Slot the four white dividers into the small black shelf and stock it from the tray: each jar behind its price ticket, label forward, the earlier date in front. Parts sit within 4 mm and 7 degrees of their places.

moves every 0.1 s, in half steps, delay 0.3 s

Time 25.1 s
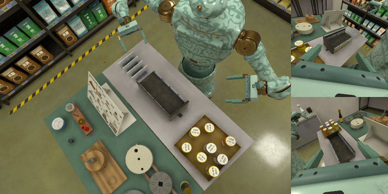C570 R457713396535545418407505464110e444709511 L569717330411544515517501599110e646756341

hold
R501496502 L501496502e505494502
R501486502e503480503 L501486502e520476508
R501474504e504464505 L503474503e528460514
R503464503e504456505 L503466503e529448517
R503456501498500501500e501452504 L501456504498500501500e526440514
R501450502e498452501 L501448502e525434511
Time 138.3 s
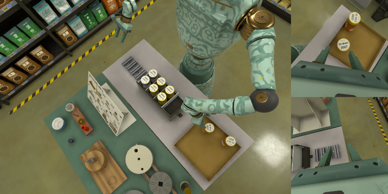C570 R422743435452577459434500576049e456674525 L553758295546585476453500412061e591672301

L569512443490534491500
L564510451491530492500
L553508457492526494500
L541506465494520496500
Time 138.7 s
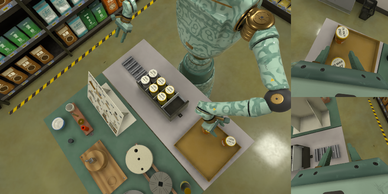C570 R422743435452577459434500576049e456674525 L569760282544580459432500427061e605674303

L530504475495514498500
L517502488497508499500
hold
hold
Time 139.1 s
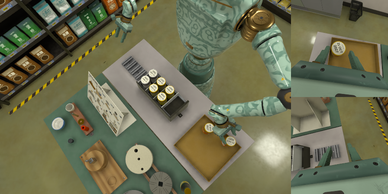C570 R422743435452577459435500576049e456674525 L579762273539576448420500440061e615675305

hold
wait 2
L500500500
hold
hold
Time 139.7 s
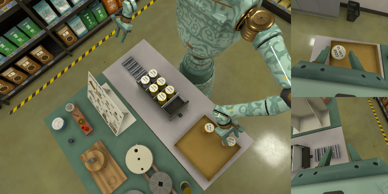C570 R422743435452577459435500576049e456674525 L581763272538575446419500442061e615675305

L504512494498500501505
L509524489497500499500
L508534491
L504538494
L501534497
L500526500
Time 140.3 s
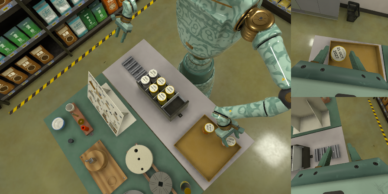C570 R422743435452577459435500576049e456674525 L582767270539574446419500442066e613677305

L501514502
hold
hold
hold
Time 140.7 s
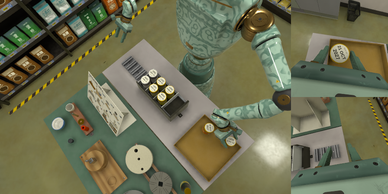C570 R422743435452577459435500576049e456674525 L582773270539574446419500442066e610680305

hold
L500498500500500500482
hold
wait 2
L500490500
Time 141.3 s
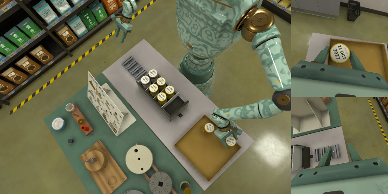C570 R422743435452577459435500576049e456674525 L582773270539574446419500442055e610680305

L500474500500502500492
L498448501500506500500
L495422504500508500500
L486406509498510501500
L477402512498512501500
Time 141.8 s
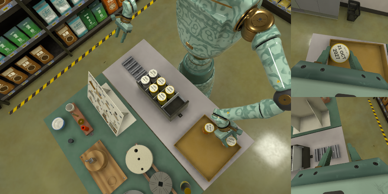C570 R422743435452578459435500576049e456674525 L582770270538575446418500443055e614677305

L463410521500512500500
L443424532500512500500
L428444542498512501500
L418464549498512501500
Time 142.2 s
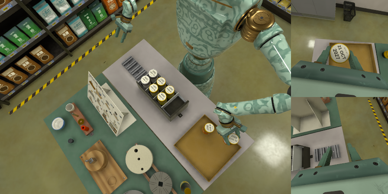C570 R422743435452577459435500576049e456674525 L578750272533575443414500450055e622671308

L411482556499512498500e415494474
L409492556500512500500e404494478
L411498554498512501500e397494484
L413500555500512500500
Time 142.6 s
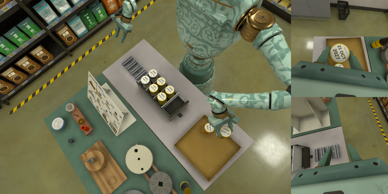C570 R422743435452577459435500576049e456674525 L563740282528575440409500458055e610670304

L411500556500512500500
L411498556500512500500
L413498555500512500500
L411500556501512502500
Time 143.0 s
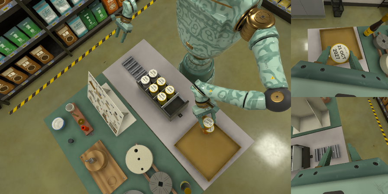C570 R422743435452578459435500576049e456674525 L543740294523575437406500466055e587669301

L412500558501512502500
L414500557500512500500
L420498551498512501500
L427498546499512503500
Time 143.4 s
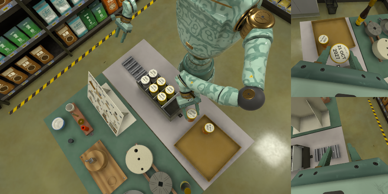C570 R422743435452578459435500576049e456674525 L523741306517575436403500474055e566670306

L441498539501510502500
L457498528500506500500
L472496518500504500500
L488496508
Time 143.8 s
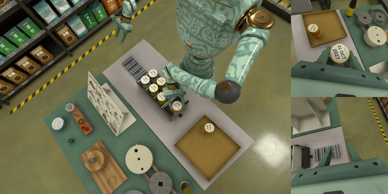C570 R422743435452578459435500576049e456674525 L505741317511575434401500483055e550671313

hold
hold
hold
hold
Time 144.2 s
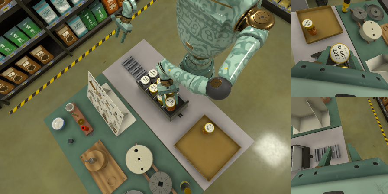C570 R422743435452578459435500576049e456674525 L500742320510575434401500485055e547671315

L503516501498500501500
L504536499e501536504
L504550501
L503556501
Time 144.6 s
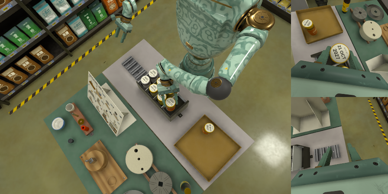C570 R422743435452577459435500576049e456674525 L500743320510575434401500485055e547673315

L503552501
L501540502
L501524502
L501512502
